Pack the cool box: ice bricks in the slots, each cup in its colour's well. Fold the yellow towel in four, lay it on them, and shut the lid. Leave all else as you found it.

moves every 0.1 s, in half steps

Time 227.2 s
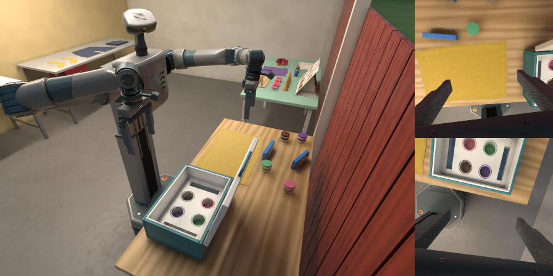C535 R437632426500600500466500406128e354578411 L553644507500600500466500406128e539596589

R497498504 L497498504
B501500497
B503501488
L499498503 B506502476
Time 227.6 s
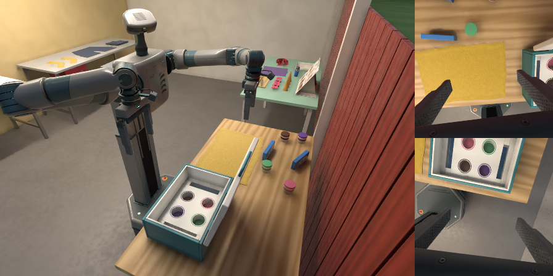C535 R436632425500600500465500406128e352578412 L552644505500600500465500406128e540596587

B509503464
B512504453
B515505442
B517505434
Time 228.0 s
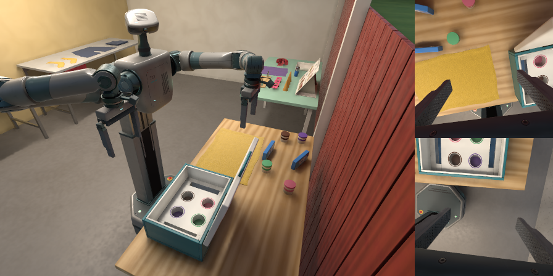C535 R419633421500600500451500413128e338578419 L547644482500600500451500413128e546596568

B519505427
B520505422
B521506419
B521506418
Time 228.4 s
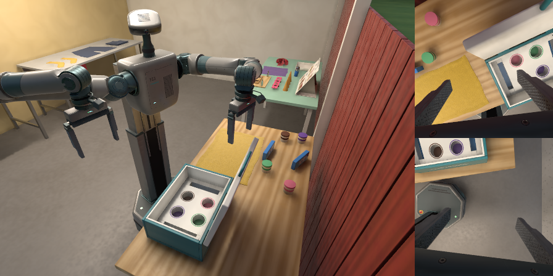C535 R395633419500600500433500426128e315578435 L533644450500600501433500426128e551596535

B521505419
B520505421
B518505426
B516505433
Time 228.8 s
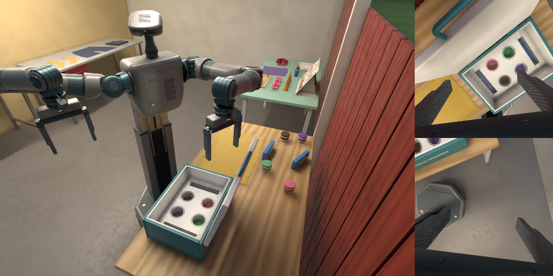C535 R371633423500600500418500442128e296578457 L512644423500600501418500442128e549596501

B515504442
B513504452
B510503463
B506502475
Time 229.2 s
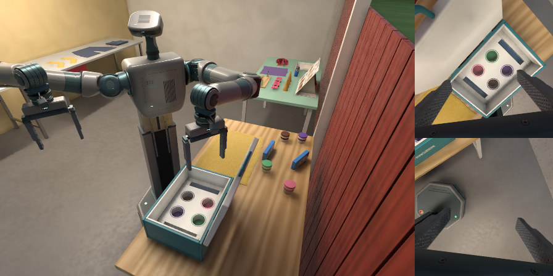C535 R358633428500600500411500453128e287578472 L498644409500600501411500453128e543596480

B503501487
hold
hold
hold
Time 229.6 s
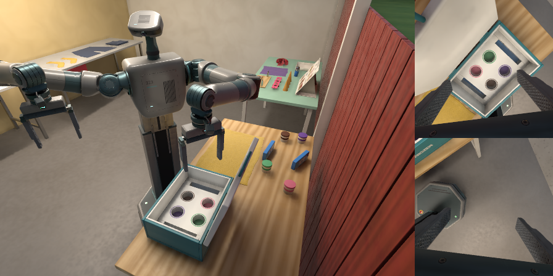C535 R356632429500600500411500455128e286578475 L496644408500600500411500455128e542596477

hold
hold
hold
hold
hold
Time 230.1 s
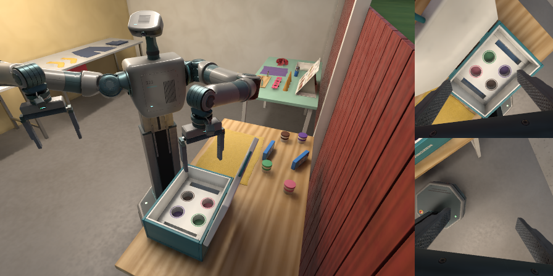C535 R356633428500600500411500455128e286578475 L496644408500600501411500455128e542596477

L519504526500490500500e523490515
L538512551500480500494e553486536
L561522579500468500500
L575526599500460500490
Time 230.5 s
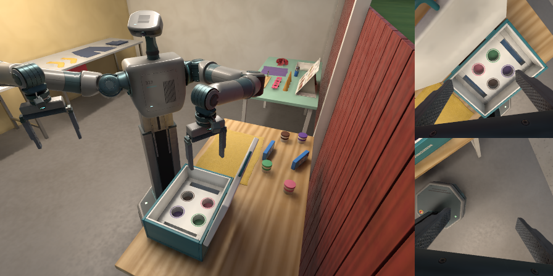C535 R356633428500600500411500455128e286577475 L499645412500600500414501449122e550594482

L583530611501456502500
L584532615501454502490
L584532613501454502500
L582532614501452502490
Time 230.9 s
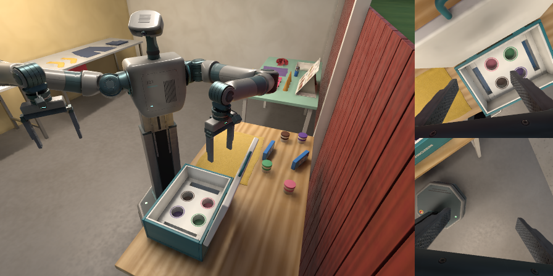C535 R356632429500600500411500455128e286578475 L514651432500600499432500427102e567598497

L584532613503452501500
L584534613503452501491
L585534612502454499500e572520616
L584538613502454499493e565520620
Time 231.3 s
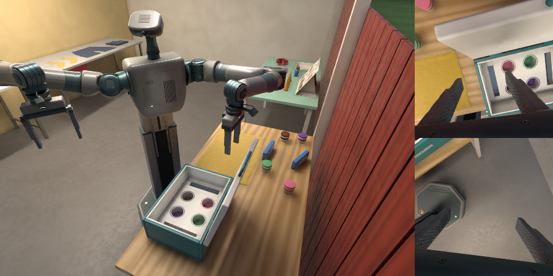C535 R356632428500600500411500455128e286578475 L528657450500600500455500411083e581602516

L583540611502454499500e558518623
L583544611503452501493
L582544609501452502500
L582546609501452502495
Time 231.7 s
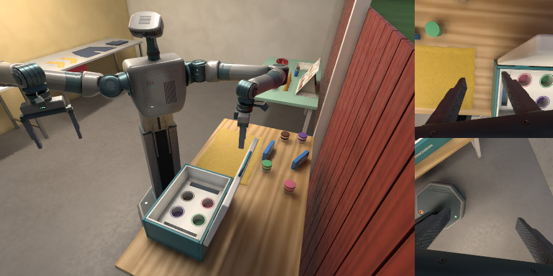C535 R356632428500600500411500455128e286578475 L542664469500600500481500402069e590606538

L581550607500454500500
L581552607502454499496
L578554606502454499500e513518636
L578556606500454500500
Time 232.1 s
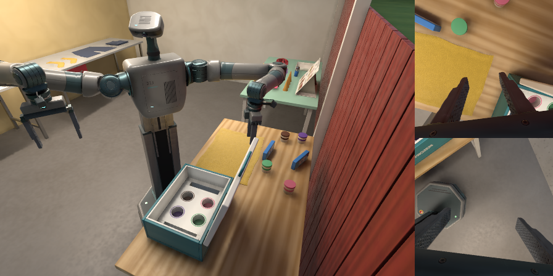C535 R356632429500600500411500455128e286578475 L556673486500600500508500400060e595611562

L577558605500452500500
L577560605500452500496
L577562603500452500500
L577562603500454500500
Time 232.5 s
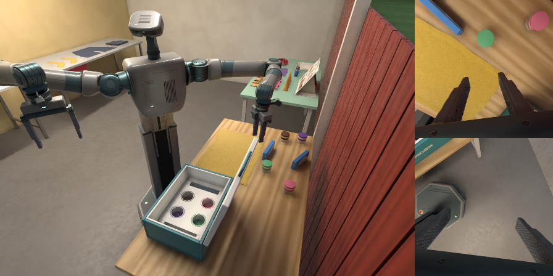C535 R356632429500600500411500455128e286578475 L569684504499600500535500407056e593613585

L576564601502454499500
L576564601502454499500
L576564601500454500500
L576564601499454498500
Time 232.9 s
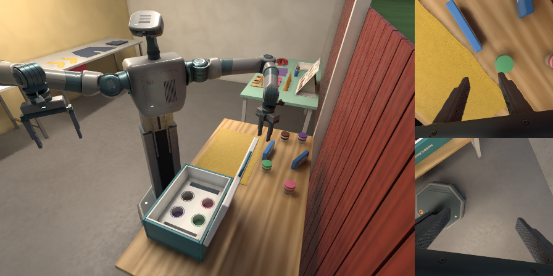C535 R356632429500600500411500455128e286578475 L581695520499600500559501419056e589613604

L576566601499454498500
L572568598499454498500
L566578590500458500500
L557588577500464500500
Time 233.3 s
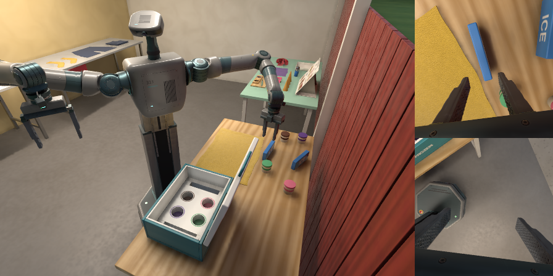C535 R356632429500600500411500455128e286578475 L594707537499600500578500438056e583610616

L536588551
L518576527501488497500
L504548509
hold
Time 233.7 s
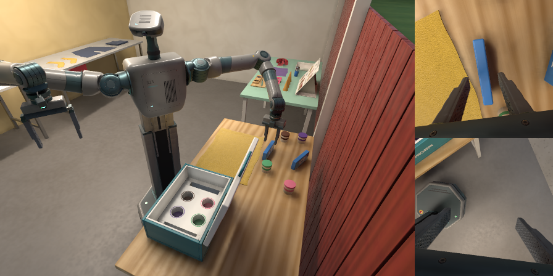C535 R357632429500600500411500455128e286578474 L599720543500600500584501446056e584611616

hold
hold
hold
hold
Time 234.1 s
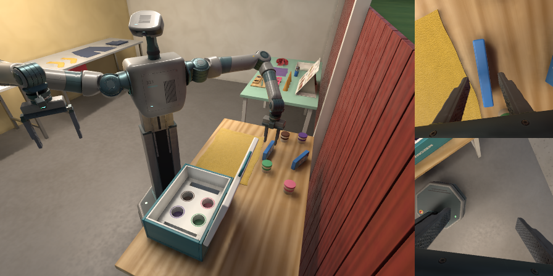C535 R356632429500600500411500455128e286578475 L599721543500600500585500447056e584611616

hold
hold
L498496501
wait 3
L498522501
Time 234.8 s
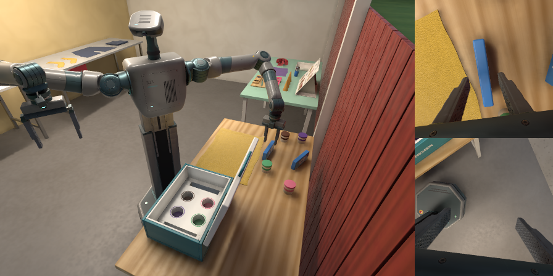C535 R356632429500600500411500455128e286578475 L599721543500600500584500447056e584611616

L498544501498502501486
L498562501
L499560503
L498540501
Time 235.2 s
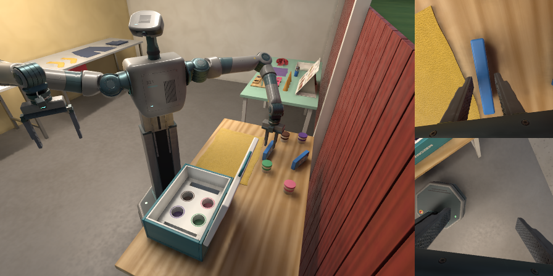C535 R356632429500600500411500455128e286578475 L599729543500600500584500446042e585614612

L499520503
hold
L498500501499500498491
hold
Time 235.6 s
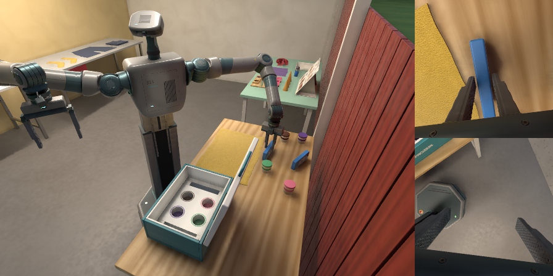C535 R356632429500600500411500455128e286578475 L599732543500600499584500446033e586615611

hold
hold
L498500501500500500467
hold
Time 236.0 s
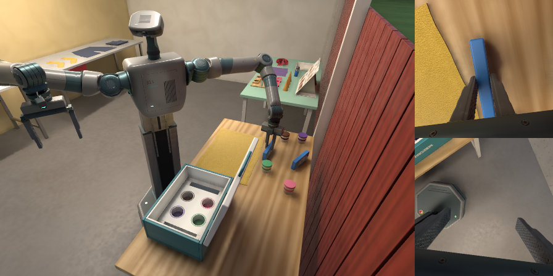C535 R356632429500600500411500455128e286578475 L598732543500600499584499446025e586615611

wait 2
L499494503
L499472503
L501442502
L497404499500500500500
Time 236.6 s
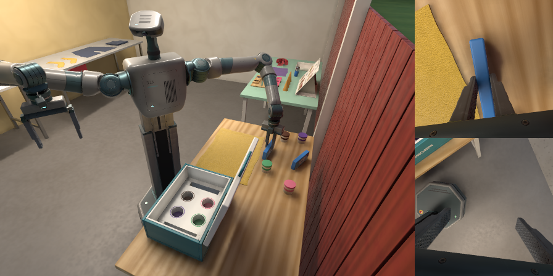C535 R357632429500600500411500455128e286578475 L599729543500600499584500446025e585613613

L491380495500502500500
Re501500497 L469378482500506500500e484484532
L446390466500512500500
L418418446500518500500
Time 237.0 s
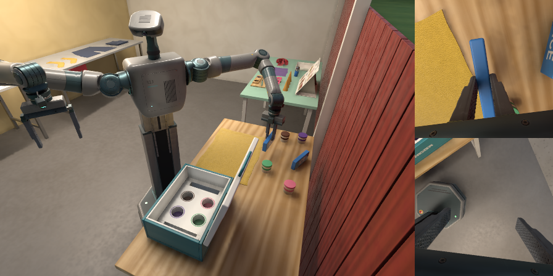C535 R356632429500600500411500455128e286578475 L595710541500600499582499443025e582610619

L400444435501524502500
L390466429501526502500
L387474428501528502500
L386478426500528500500
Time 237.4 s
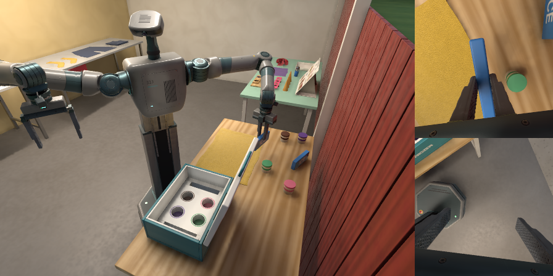C535 R356632429500600500411500455128e286578474 L578702529500600500573500432025e586612611

L386478426500528500500
L385478427498526501500
L385478427498526501500e529518377
L386478426498526501500
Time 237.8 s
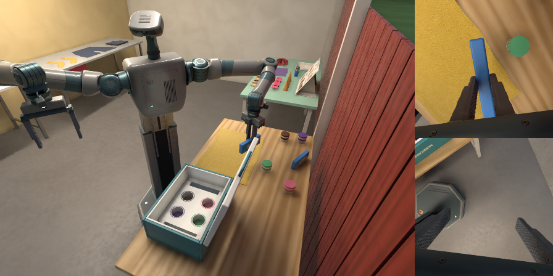C535 R356632429500600500411500455128e286578474 L559699516500600500562499422025e592616593

L388478425500528500500
L387480424501528502500
L389480423501528502500
L392482419500528500500
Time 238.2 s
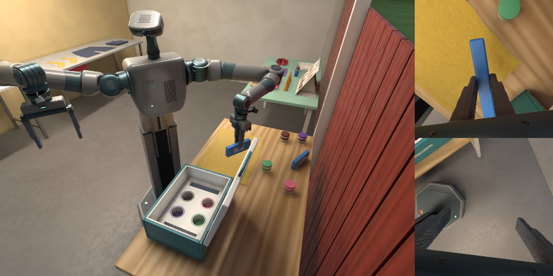C535 R356632429500600500411500455128e286578475 L540696503500600500548500413025e594620568

L395482416498528501500e481510333
L398484409498528501500
L403484405498528501500
L406486403500528500500
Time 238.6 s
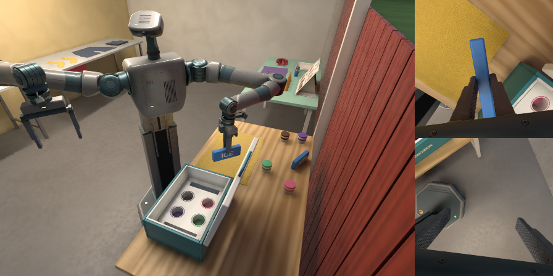C535 R356632428500600500411500455128e286578475 L523694488500600500533500406025e590622539

L410488401500528500500
L413490398498528501500e435498362
L417490393498528501500
L423490391498528501500
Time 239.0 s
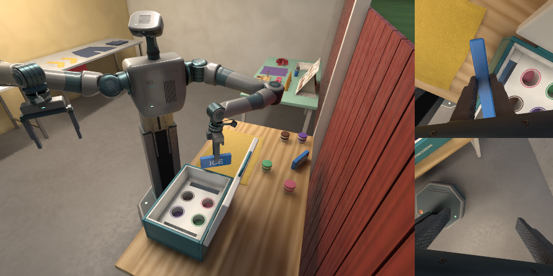C535 R356632428500600500411500455128e286578475 L510692472500600500520500402025e580622515

L426492389498526501500
L430494387498526501500
L433496386498526501500
L436496382498528501500
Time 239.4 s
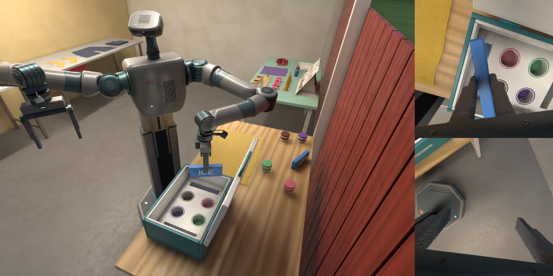C535 R356633428500600500411500455128e286578475 L496692451500600501502501400025e567622497

L436496382498528501500
L436496382497528499500
L437496384496526500500
L439496383496526500500
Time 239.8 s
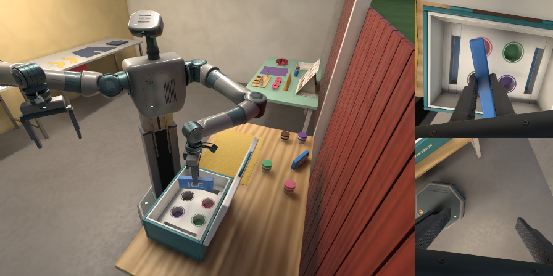C535 R356633428500600500411500455128e286578475 L485692430500600501486501401025e551621483

L439498383496526500500
L438500381497528499500
L439506383497526499500
L443522388497526499500
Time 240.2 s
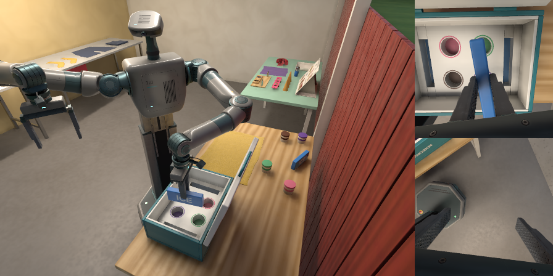C535 R356632428500600500411500455128e286578475 L474692410500600501470501405025e533621471

L449546400497522499500
L465580428497516499500
L482602458496510500500
L497602484
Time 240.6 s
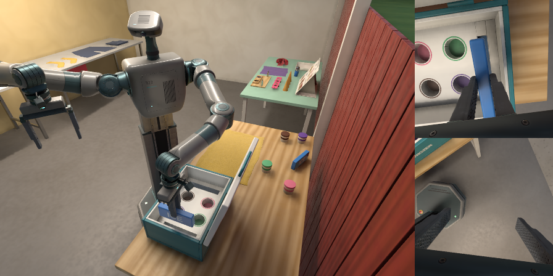C535 R356633428500600500411500455128e286578475 L466703396500600501460501408025e515626466

L504582498
L505550502498500501500
hold
hold
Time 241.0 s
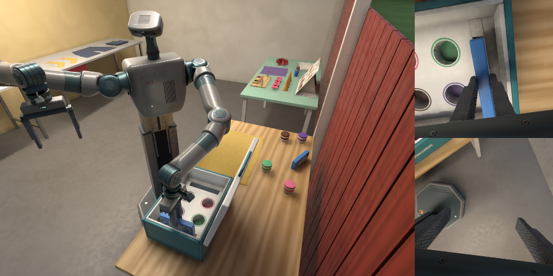C535 R356632429500600500411500455128e286578475 L467715395500600500460500409025e513633466

hold
hold
hold
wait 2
L503496505
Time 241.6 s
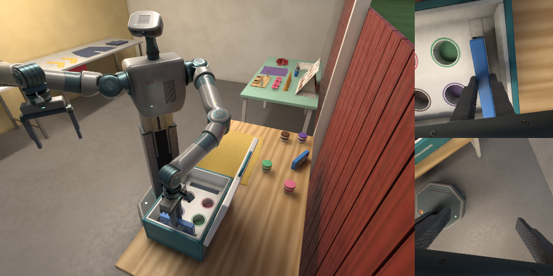C535 R356633428500600500411500455128e286578475 L467715395500600500460500409025e513633466

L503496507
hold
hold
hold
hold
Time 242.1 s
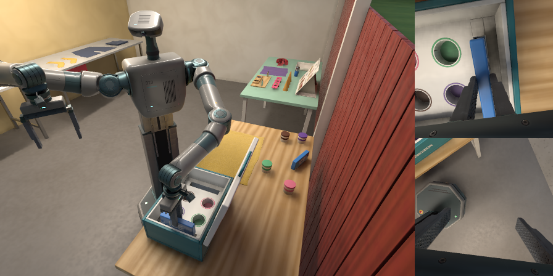C535 R356632428500600500411500455128e286578475 L467715396500600500460500409025e513633467

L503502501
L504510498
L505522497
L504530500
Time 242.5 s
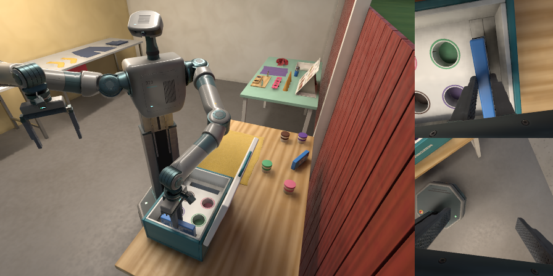C535 R356632428500600500411500455128e286578475 L468717395500600500460500409019e512634467

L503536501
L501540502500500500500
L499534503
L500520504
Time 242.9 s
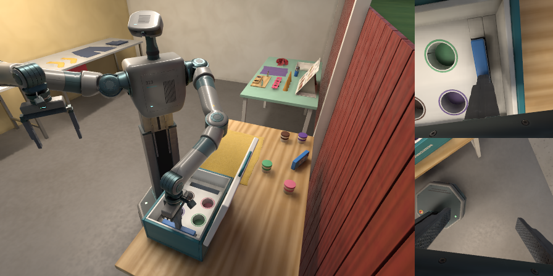C535 R356632429500600500411500455128e286578475 L468723395500600500460500409000e510637467

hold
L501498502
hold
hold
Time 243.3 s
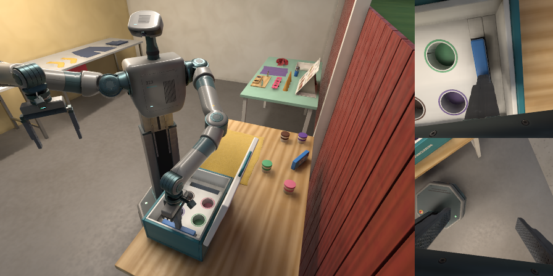C535 R356633428500600500411500455128e286578475 L468723395500600500460500409000e510637467

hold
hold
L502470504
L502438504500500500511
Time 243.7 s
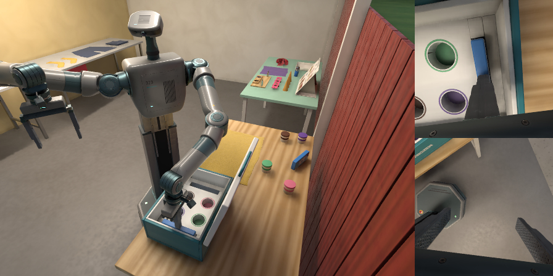C535 R356633428500600500411500455128e286578475 L468721395500600500460500409000e510637467

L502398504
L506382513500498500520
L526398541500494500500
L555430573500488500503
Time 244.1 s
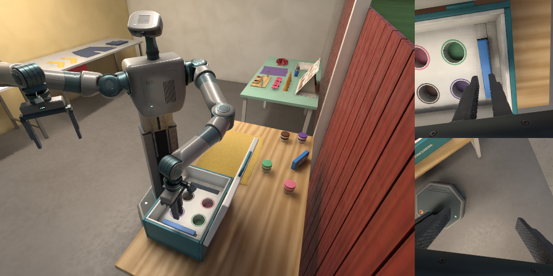C535 R356633428500600500411500455128e286578475 L470703398501600500461500408023e517627466

L577466598501482502500
L587486611501480502504
L589496615503478501500
L588498617503480501503
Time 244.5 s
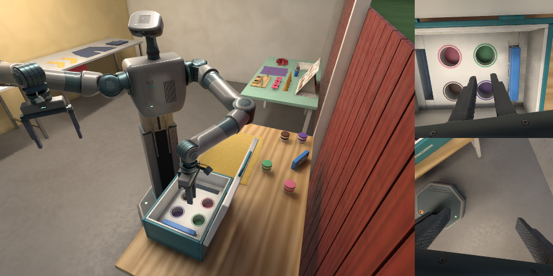C535 R356632429500600500411500455128e286578475 L484701415500600499472499404030e540625476

L587500616503480501500
L587500616503480501504
L587500616503478501500
L590500616503478501503
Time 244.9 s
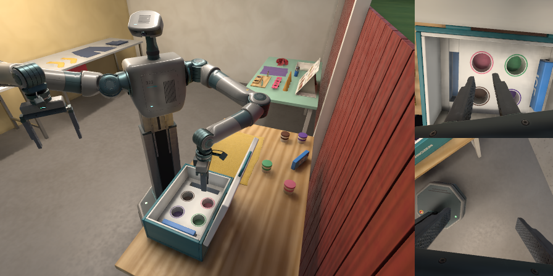C535 R356632428500600500411500455128e286578475 L498700434500600499484499401037e559625489

L590502616503478501500
L590502616503480501504
L587502616503480501500
L587500616502478499503
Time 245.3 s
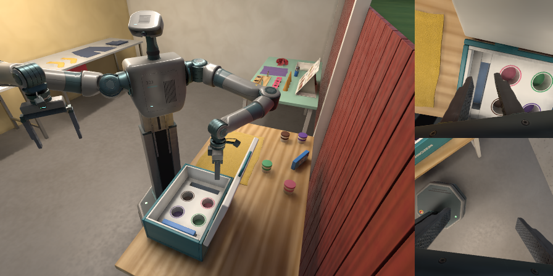C535 R356632429500600500411500455128e286578475 L513701453500600499496499400044e575625507

L588500613502478499500
L592502611502478499504
L596502607503480501500
L600502605503480501500
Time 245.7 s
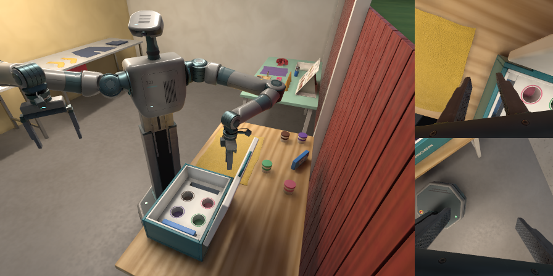C535 R356632429500600500411500455128e286578475 L528701471500600499508499400048e586625529

L603502599500478500500
L608504594500478500505e536484643
L613506587500478500500e527476638
L617506581502478499500
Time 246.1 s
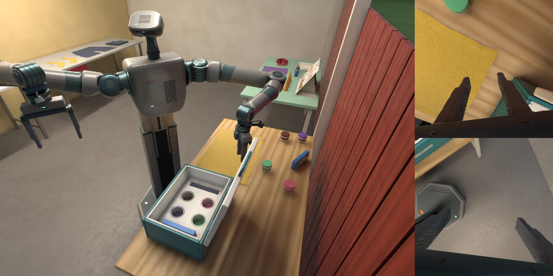C535 R356632429500600500411500455128e286578475 L546702486500600499521499402053e593622554

L622506572502478499500
L624508567502478499500
L628508562500478500500
L630508557500480500503
